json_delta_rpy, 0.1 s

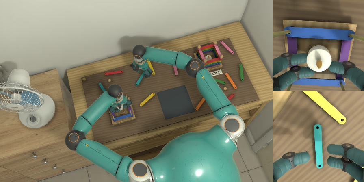R 638 -42 60, 0 0 -100, -83 -56 0, 27, tips 0 -23 130, 12 22 131, -12 21 131. L 494 162 55, 0 0 -100, -18 -98 0, 26, tips 0 24 130, 12 -24 131, -12 -13 130. Base. Camera -129 252 1585, 40 -13 -91, -44 -90 -7

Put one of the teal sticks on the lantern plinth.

{"left": {"position": {"x": 0.2, "y": 0.0, "z": -1.0}, "grip": 0.08}}
